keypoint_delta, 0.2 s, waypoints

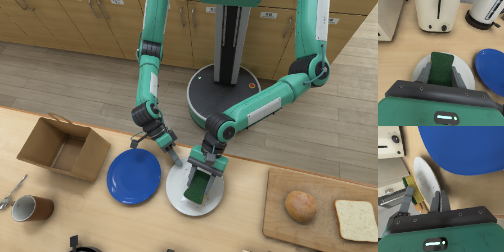R -106 748 202, 47 60 -64, -36 80 48, 4. L -33 697 110, -35 63 -70, -89 0 45, 49. Camera 771, -8 91 42, 100 9 0

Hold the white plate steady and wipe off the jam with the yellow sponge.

R500500500497505503500498499 L543492496515500487511500500
